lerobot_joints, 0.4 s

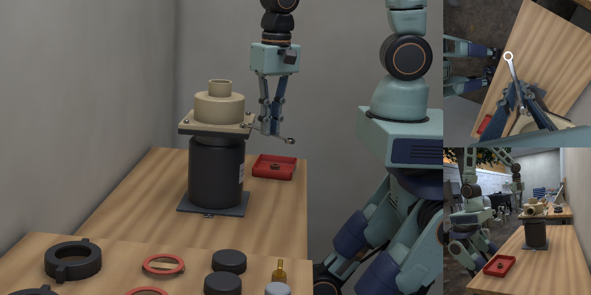R joints 8 6 27 131 -4 43 -99, 348 98 251, 0 0 -100, 87 50 0, 13. Torso joints 353. Camera 507 1360 571, -4 -96 -28, -100 3 4
{"j1.pos": 8.4, "j2.pos": 6.0, "j3.pos": 26.7, "j4.pos": 131.4, "j5.pos": -3.9, "j6.pos": 43.2, "j7.pos": -99.0, "grip.pos": 9, "t1.pos": 352.9}

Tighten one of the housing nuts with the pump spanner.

{"j1.pos": 8.2, "j2.pos": 6.9, "j3.pos": 26.5, "j4.pos": 131.3, "j5.pos": -4.9, "j6.pos": 42.5, "j7.pos": -98.4, "grip.pos": 0, "t1.pos": 353.0}
